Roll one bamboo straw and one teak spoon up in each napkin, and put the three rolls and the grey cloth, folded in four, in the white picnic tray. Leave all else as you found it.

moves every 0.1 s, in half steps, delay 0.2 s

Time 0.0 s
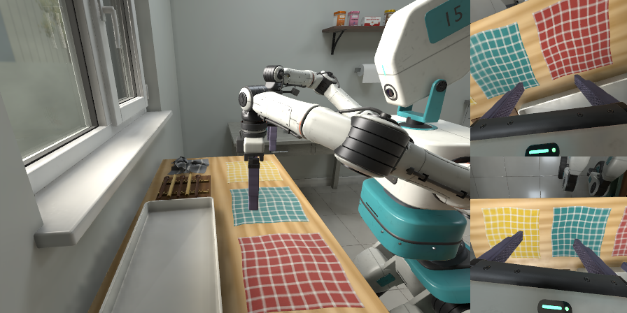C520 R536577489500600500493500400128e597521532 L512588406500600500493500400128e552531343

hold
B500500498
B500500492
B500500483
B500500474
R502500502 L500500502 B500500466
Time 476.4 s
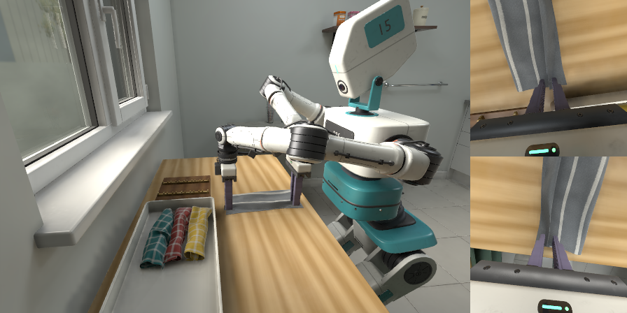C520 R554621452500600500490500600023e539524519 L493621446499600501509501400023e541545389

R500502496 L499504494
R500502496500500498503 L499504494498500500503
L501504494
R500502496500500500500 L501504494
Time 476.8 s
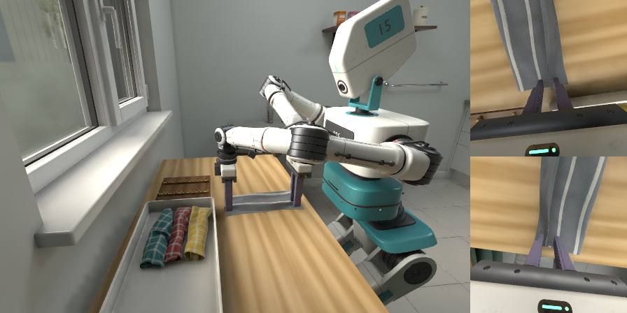C520 R554621451500600500490500600029e539525518 L493621445500600501509501400029e541545388

hold
R498502498
hold
hold
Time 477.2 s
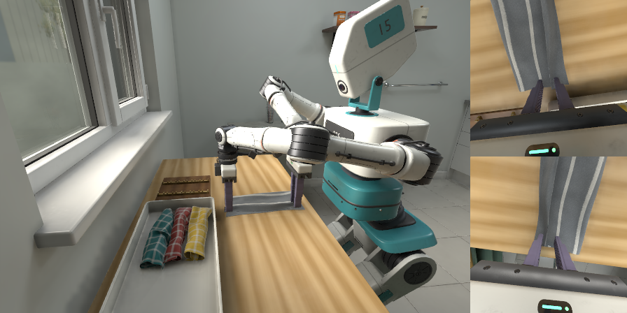C520 R554621450500600500490500599029e539525518 L493621445499600500509500400029e542545387

R500502500496500500500 L500504498496500500500
R500504500492500499500 L500504498492500499500
R500504500492500499500 L500504498492498497500
R500502500494500499503 L500506500494500497503
L500506500496500500500
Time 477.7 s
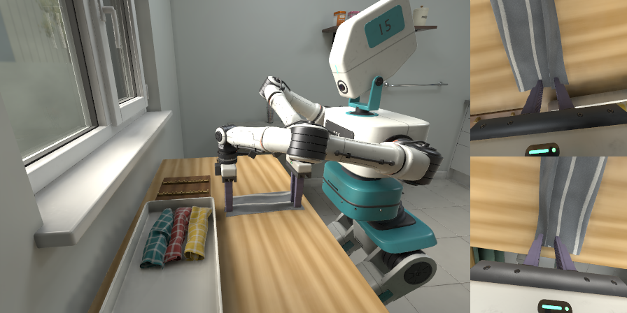C520 R554621450501600498490502599029e538525520 L493621444500600499509499400029e541544389

R500504502498500500505 L500506500498500500505
R500504502500500500500 L500506502
R500504504502500500509 L500506504500500500509
R499504506
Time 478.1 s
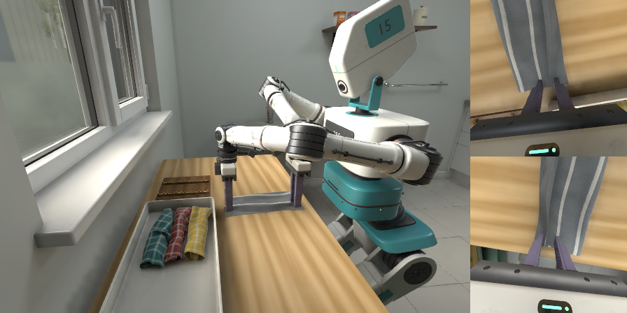C520 R554621450501600494490506599029e538525522 L493621444500600495509495401029e541544391

R497504506500500500513 L500506504500500500504
R497504506 L499506506
R499504506502500500503 L499506506500500498503
R499504506 L501506506
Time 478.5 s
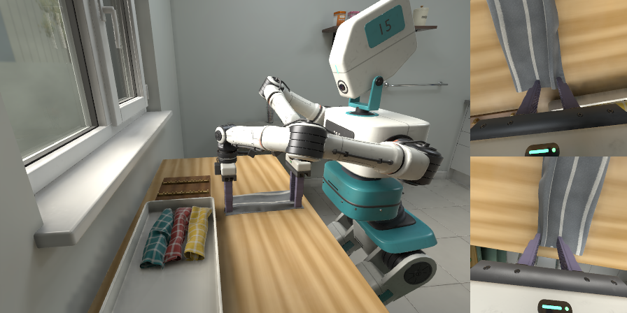C520 R554621450501600495490505599041e538525522 L493621445500600496510496401041e541544391

R499504506 L501506506
hold
R500504504 L500506504500500500500
hold
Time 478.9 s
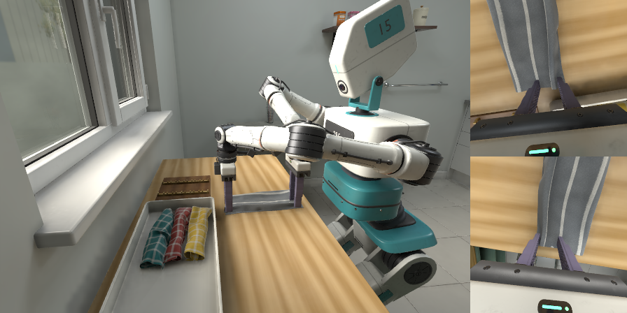C520 R554621451501600496490504599044e538525522 L493621446500600496510496401044e541545392

R498504502500500500503 L500506502498500500503
R498504502500500500503
R500504502500500500503
R500504502500500500503 L500506500
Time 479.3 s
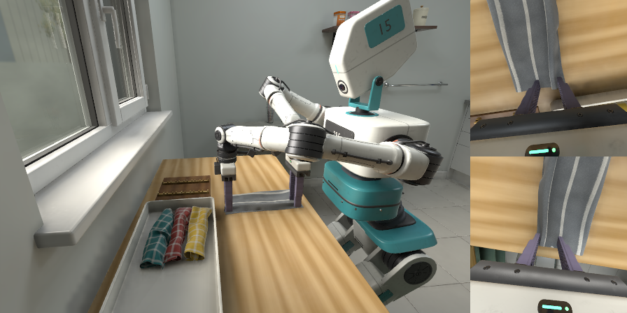C520 R554621452501600496490504599044e538525522 L493621446500600496510496401044e541545392

hold
R500504502500500500497 L500506500500500500497
hold
hold
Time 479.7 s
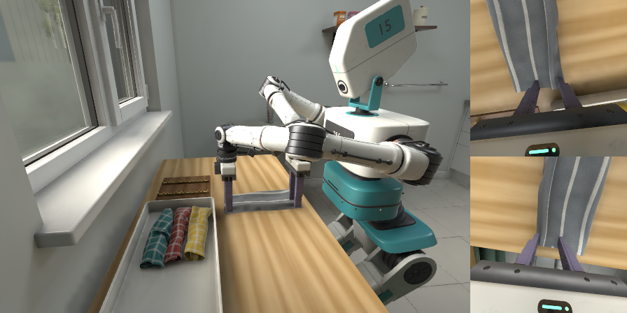C520 R554621452501600496490504599047e538525522 L493621446500600496510496401046e541545392

L500506500498500500509
hold
hold
R500504500502500500503 L500506500502500498500
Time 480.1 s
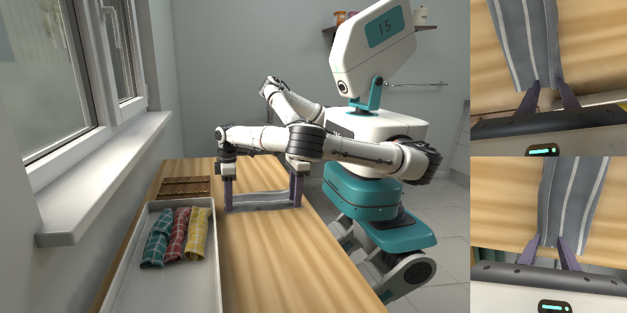C520 R554621452501600496490504599044e539525522 L493621446500600497510497401043e541545391

R500504500506500501500 L502506500506500499500
R500504500506500501500 L502506500506500501500
R500504500506500501500 L500506500504500500500
hold
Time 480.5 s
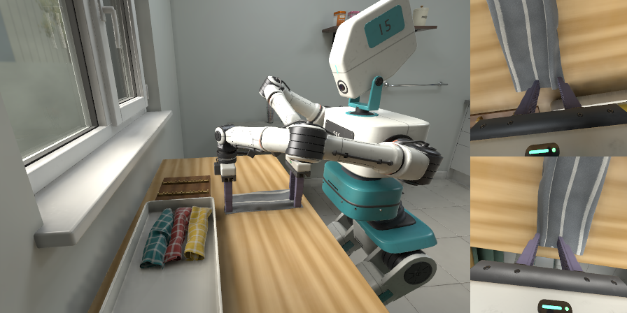C520 R554621452500600498490502599044e539525520 L493621446500600499510499400045e541545390

R498504502502500500503 L500506500502500500504
R498504504 L500506502
R500504504500500500504 L500506504500500500508
R499504506
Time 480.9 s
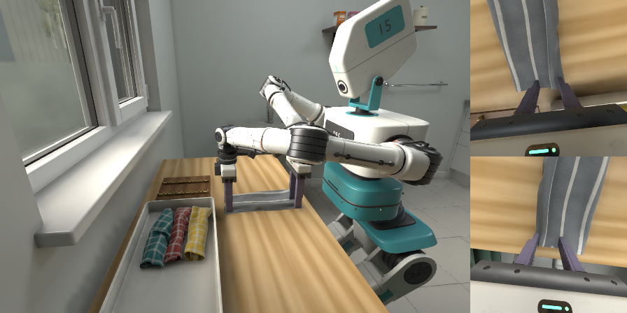C520 R554621452500600501490499599049e539525518 L493621446499600502510502400046e541545388

R499504506500500500504 L500506504500500498508
R497504506 L500506504
R497504506502500500503 L500506504500500500504
R499504506 L499506506
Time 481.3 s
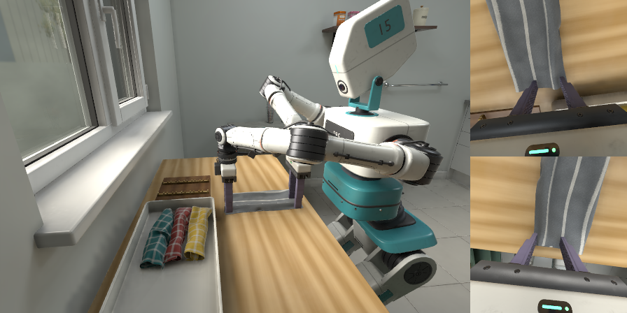C520 R554621453500600501490499600057e539525520 L493621447500600502510502400057e541545389

R500504504
R499504506 L500506504
L500506504
hold
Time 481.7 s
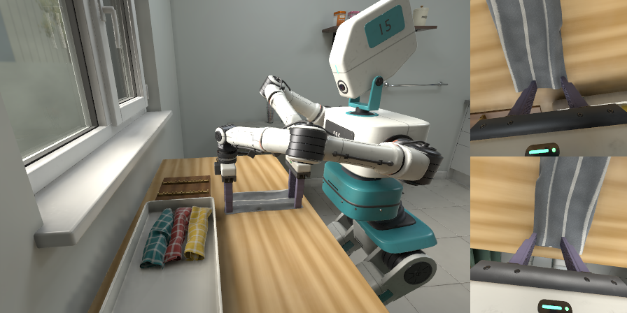C520 R554621453500600501490499600060e539525520 L493621448499600501510501400061e541545390

hold
R500504504500500500504 L500506504500500500503
hold
R498504504502500498507 L500506504502500500506
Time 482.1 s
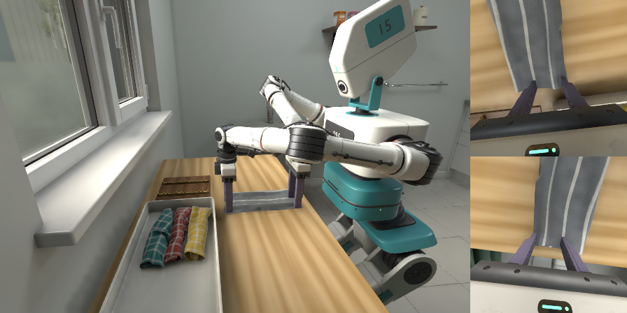C520 R554621453500600501490499600060e539525520 L493621448499600501510501400061e541545390

R498504504 L500506504
R500504504500500500503 L500506504502502498508
R499504506 L500506504
R499504506502500500503 L500506504500500500504
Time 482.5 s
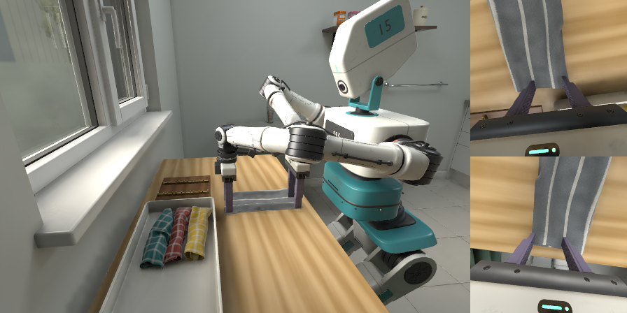C520 R553621454501600501490499600070e539525521 L493621449499600501510501400069e541545391

R497504506 L500506504
R497504506500500500503 L500506504
hold
R500504504 L499506506500500500503
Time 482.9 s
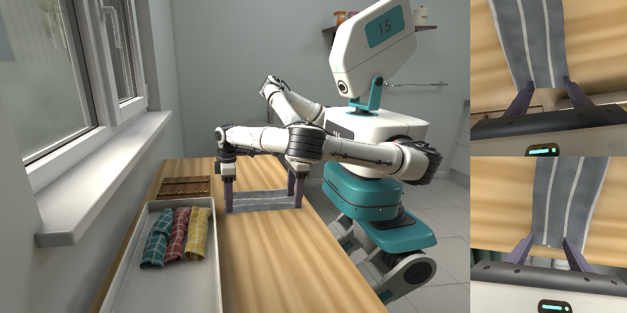C520 R553621455500600501490499600075e539525522 L492621449500600501509501400073e541546391

R500504504
hold
hold
R500500504 L500500502
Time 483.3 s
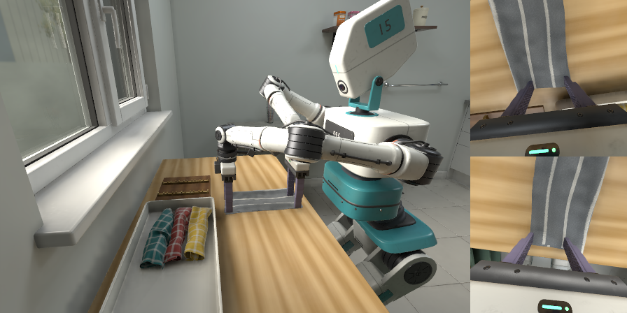C520 R553621455500600500490500600075e539525523 L492621450499600500509500400077e541546392

R500494504 L500496502
R500488502 L500490502
R500484500 L500484500
R498484500 L500482500
R498484500 L500484500
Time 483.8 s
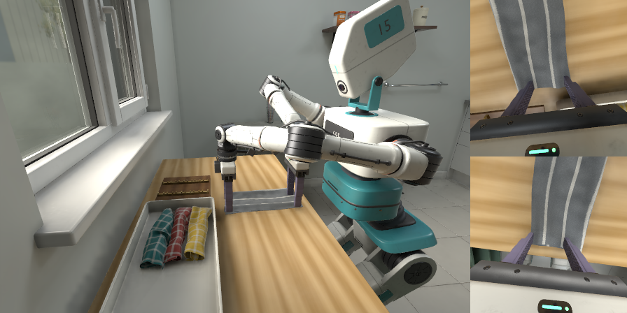C520 R553620456500600500490500600076e539524524 L493620450500600501509501400077e541545392

R498482502498496500500 L500484498502496500500
R497482506496492500500 L503482494504490500497
R497482510494486499500 L505480488504486498500
R497480514492482499496 L505478484504482498500
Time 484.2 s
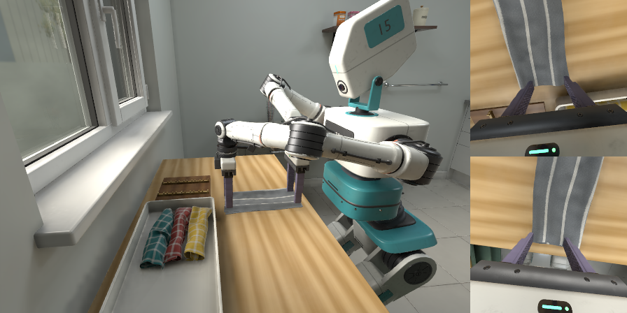C520 R553616456500600500489500599076e540523525 L493617450499600501511501401077e541543392

R497478516490478501500 L506478482506478499500
R495478516488474501492 L510480481506474499500
R492480519486470501500 L510480481508470499494
R492480521486468503497 L510480481508468499491
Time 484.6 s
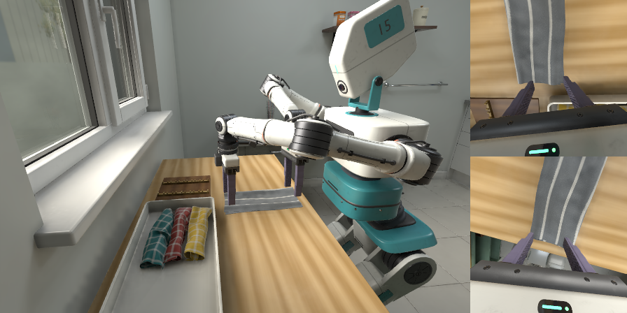C520 R552612459500600494476506597076e541524534 L494612447499600505524505403074e543541386

R492482519486468503500 L512480479508468497500
R492484519486466505500 L512482481508466497497e517484467
R490486519486466505500e519522558 L511486485509466495500
R492490517486468505495 L513490487507468495500
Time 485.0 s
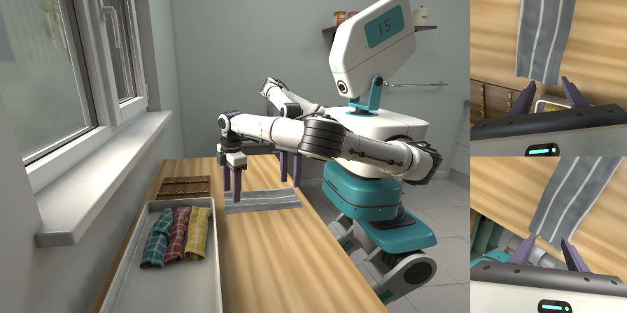C520 R551607463502598483453516587064e543528548 L496607442498599511547511412065e546538377

R491494515487470507500 L511494491506470497500
R489496515489472507500 L513498495507472495496
R487498513491472507500 L514498499505472494500
R483500510491472509496 L516500501505470494500
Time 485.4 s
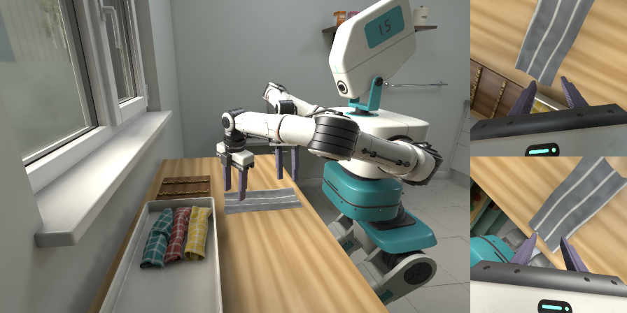C520 R549605466503596473435522573059e547534560 L498605440498599516565513425062e549536371

R479500510489470511500 L522500502505468494500
R475502512489468511500 L526500502505468494496
R471502511491468511500 L528502503505468492500
R469502509491470511496 L528502503505468492500
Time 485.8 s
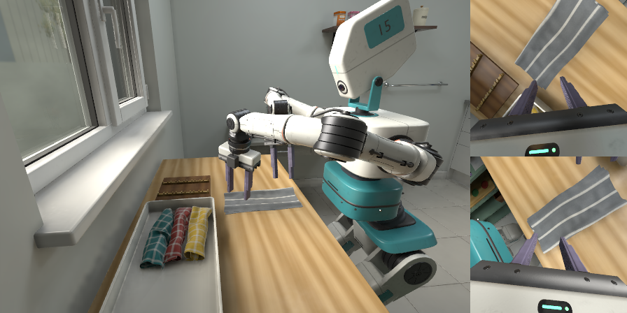C520 R546604469503594467419522555055e549540568 L502605439498598519581513443058e551535368

R467502507491470513500 L530502503505468492500
R467502509491470513500 L532502503505468492496e516486483
R467502507491472513500 L530502503505470492500e515486485
R467502505493474511497 L530500503505472492500e515488487
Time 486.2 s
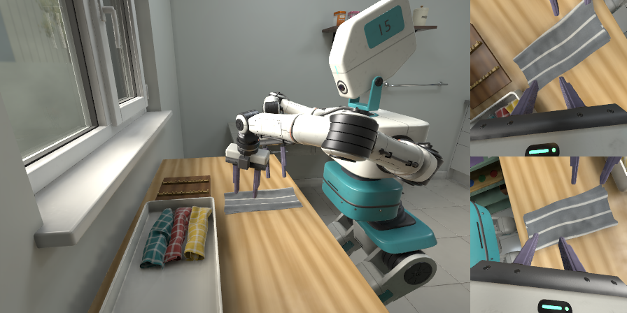C520 R538605472504591459406517529051e551546572 L509605440497597523594510469054e554533364

R470502503495478512500 L530502503503476492500
R474502504495480510500 L526502502503480494500
R478504502495484508500 L522504502502482496500
R480504498497488508500 L520506502500486496497
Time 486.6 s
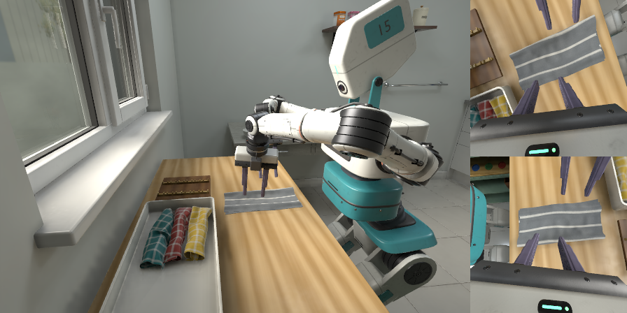C520 R531605473504589455401509509048e552550574 L516605441497597525599505490050e557531361

R484508497499490506500 L518508504500490496500
R484514495500492504497 L517512508500492498500
R487520491500494504500 L515518509500492498500
R489522489500494504500e491502491 L515524511500492498500
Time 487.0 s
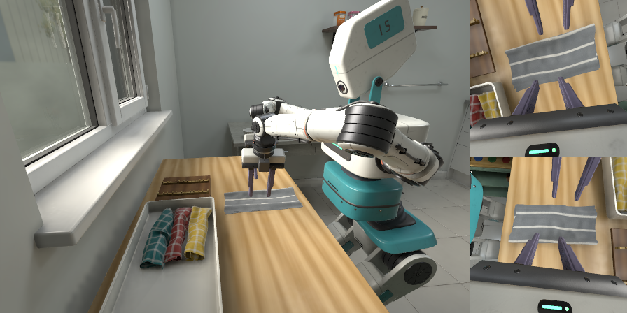C520 R527606473505588453400504499048e551552574 L520606441497597526600503501050e559530360

R489524489500494504500 L513526513500494498500
R489524489500496504500 L511524513500496498500
R493520489500496502500 L507518511500496498500
R495514491 L507514507
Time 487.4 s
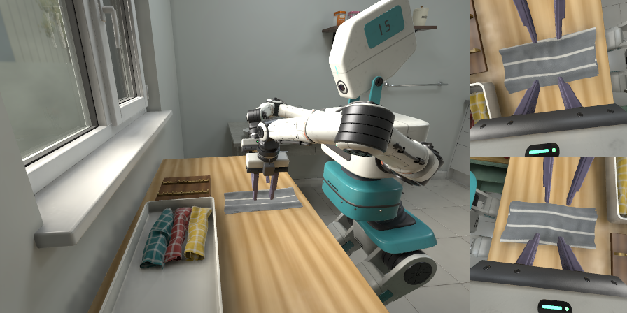C520 R524611471505588454400501493045e549553572 L523611444497597525600501507047e558530361

L504508504500498500500
hold
R500500500 L500500500
hold
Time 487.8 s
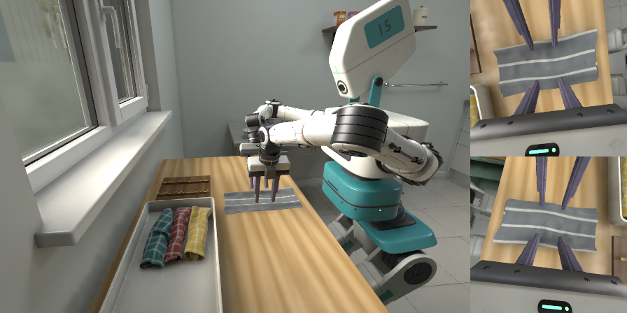C520 R523614469505588454400500491045e547555570 L525615446497597525600500509047e556530362

R500502500
R500506500 L500506500
R500510502 L500512500
R502512502 L498516502
R502514502 L498516502
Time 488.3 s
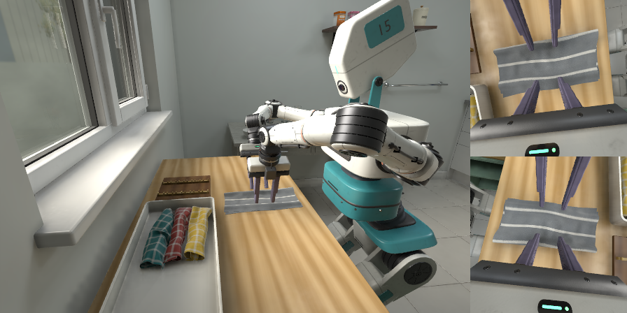C520 R522615469505588454400500491045e547555570 L525615446497597525600500510047e556530362

R500516500 L498516502
R500516500 L498516504
R500514502 L498514504
R500510502 L500510502
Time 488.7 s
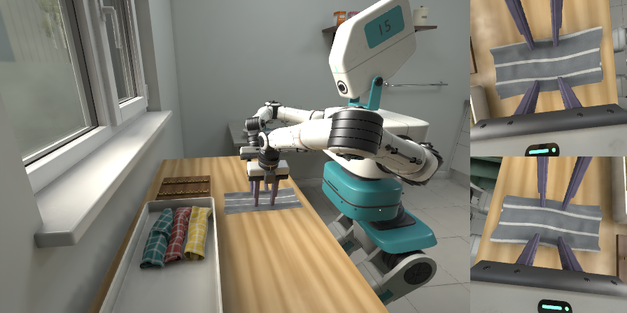C520 R523618469505588454400500491045e548557570 L524619446497597525600500510047e555532363

L500506500500500500497
R500502500
hold
hold
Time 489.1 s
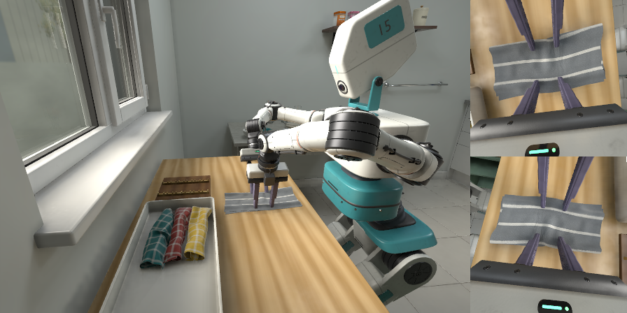C520 R523620469505588453400500491045e548558571 L524621447497597525600500510047e554533363

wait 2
R500502500
L500504500500500500503
R500504498 L500506500
hold
R500504498500498500500
hold
R500504500500500500495 L500506500500500500494
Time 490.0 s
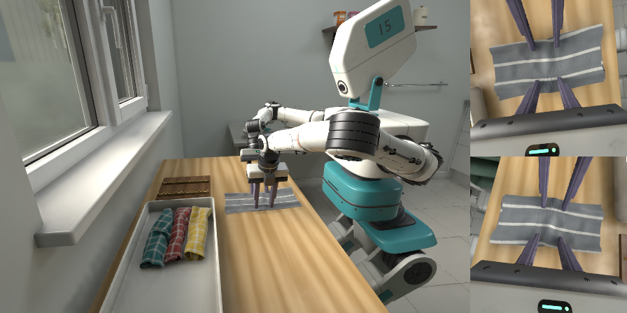C520 R523620469504588453400500491045e548558570 L524621447497597526600500510047e554533363

R500506500
hold
hold
R500504500 L500508500
hold
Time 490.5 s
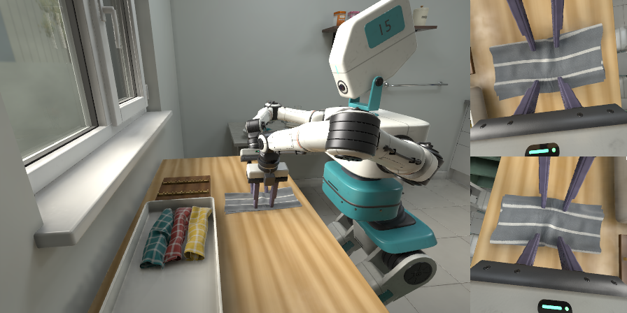C520 R523620469504588453400500490041e548558571 L524621447497597526600500510041e554533363

R500506500500500500496 L500506500500500500495
hold
hold
hold
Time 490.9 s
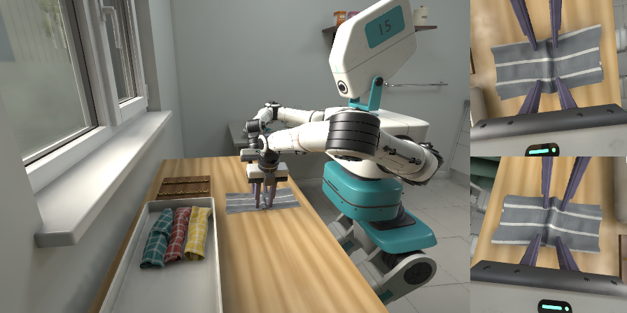C520 R523620469504588453400500490037e548558571 L524621447497597526599500510036e554533363

R498506500502500500495 L500506500500502500496
hold
R500504500
hold
R498506500500500500495 L500506500500500500495
hold
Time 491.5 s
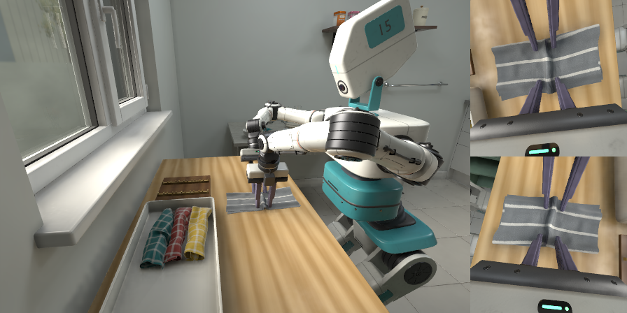C520 R523620469504589454400500490032e548558570 L524621447497597526600500509032e554533363

R500504500
L500508498
R500504500500500500495 L500508498500500500495
hold
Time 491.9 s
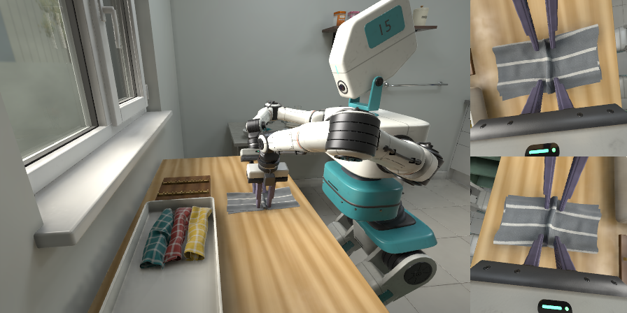C520 R523620469504588454400500490027e548558571 L524621447497597526600501509028e554533363

R498506500 L500506500
hold
R500506500500500500495 L500508500500500500495
hold
hold
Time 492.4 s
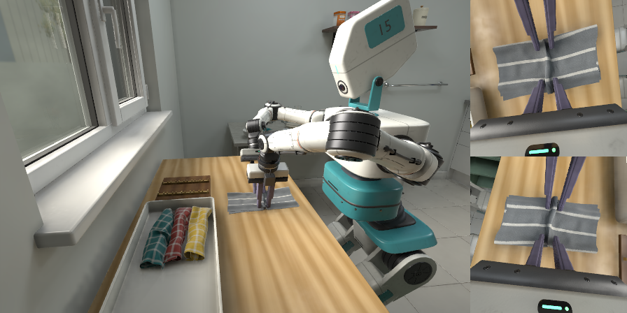C520 R523620469504588453400499490018e548558571 L524621447497597526600501509018e554533363

hold
R500506500502500498495 L500506498498500498495
hold
L500508500500500500500
R500506500500500500500
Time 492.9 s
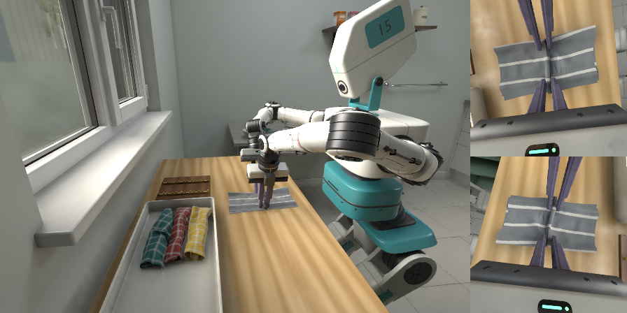C520 R523620469504588453400500491014e548558570 L524621447497597526600500509014e554533363

R500506500500500500496 L500508498500500500496
hold
hold
hold
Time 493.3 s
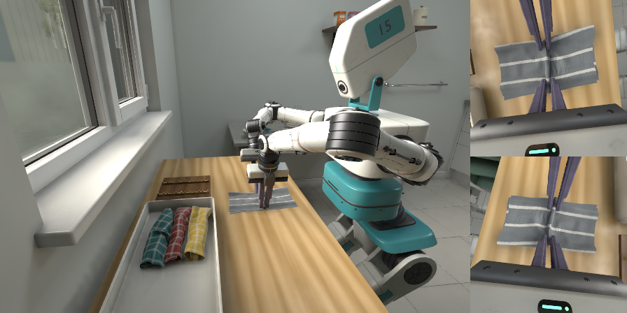C520 R523620469504588453400500491010e548558571 L524621447497597526600500510011e554533363

R498506500500500500497 L500508498498500500496
hold
R500506500
hold
R500508500502500498497 L498508500500500498496
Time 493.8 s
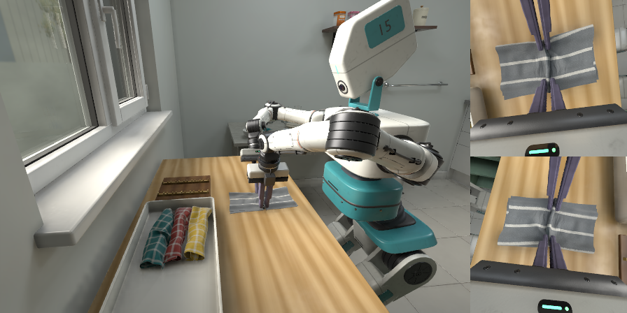C520 R523620469504588453400499491006e548558571 L524621447497597526600501510010e554533363

hold
R500506500
L500508498
R500506500500500500497
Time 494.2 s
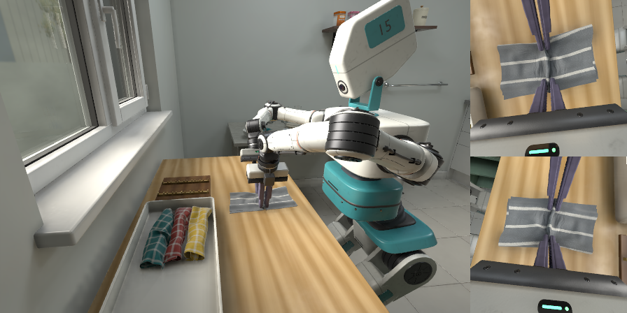C520 R523620469504588454400500491004e547558570 L524621447498597526600500510009e554533364

hold
R500508500
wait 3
R500504500 L500504498
R500502500 L500500498
R500498500 L500498498
R500494502 L500494498
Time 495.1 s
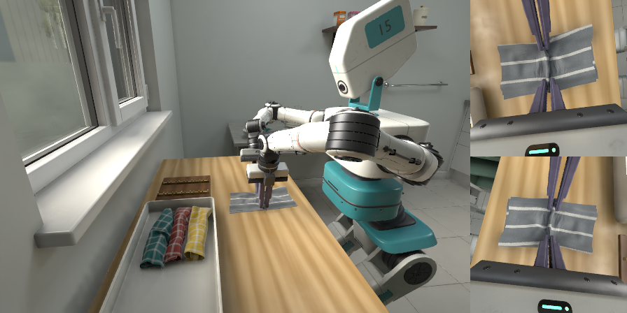C520 R523620469504588453400500491004e548558570 L524621447497597526600500510009e554533363

R500490502 L500490498
R500488502 L500486500
R500486500 L500486500
R500484500 L498486498
